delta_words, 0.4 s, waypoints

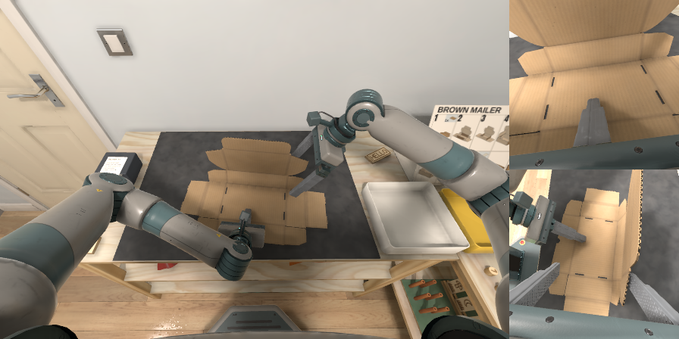R 119 522 397, -44 90 3, 11 3 99, 128. L -24 696 356, 9 62 78, 99 -1 -11, 0. Base. Head -1 52. Camera 715, 0 79 62, 100 0 0

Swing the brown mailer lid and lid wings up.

R left 9 down 84 near 66 tipaway 2 ccw 7 tipright 1 L left 2 down 13 near 1 tipnear 2 tipleft 1 B500500500
